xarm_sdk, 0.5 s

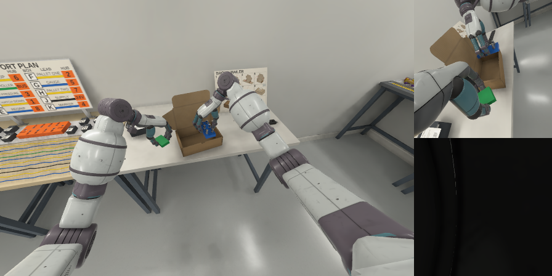R 749 -79 986, 0 0 -100, -23 97 0, 50, tips 21 22 153, 30 92 154, 6 93 155. L 684 155 985, -1 -1 -100, -62 78 0, 39, tips 21 -27 153, 29 -87 155, 6 -86 155. Base. Head -7 45. Camera 177 -10 1481, 70 -9 -71, -12 -99 0
right.set_servo_cartesian([748.8, -78.8, 985.7, -180.0, -0.2, -166.9])
right.set_gripper_position(359)
right.move_thumb(20.8, 21.8, 153.2)
right.move_index(29.5, 92.1, 154.3)
right.move_middle(6.1, 92.9, 154.6)
left.set_servo_cartesian([684.2, 155.1, 985.5, -179.7, -0.7, -141.4])
left.set_gripper_position(276)
left.move_thumb(21.3, -27.5, 153.0)
left.move_index(29.3, -86.5, 154.7)
left.move_middle(5.6, -86.4, 154.6)
base.move(0.0, 0.0, 0.0)
head.move(-6.9, 45.0)

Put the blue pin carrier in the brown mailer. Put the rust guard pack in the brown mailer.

right.set_servo_cartesian([782.6, -70.5, 937.2, -179.8, 0.3, -166.9])
right.set_gripper_position(254)
right.move_thumb(22.1, 46.1, 148.4)
right.move_index(29.6, 76.4, 151.3)
right.move_middle(5.7, 84.0, 152.3)
left.set_servo_cartesian([683.9, 155.3, 985.7, -179.7, -0.7, -141.4])
left.set_gripper_position(172)
left.move_thumb(23.3, -51.0, 147.1)
left.move_index(29.0, -70.6, 150.7)
left.move_middle(6.0, -77.8, 152.2)
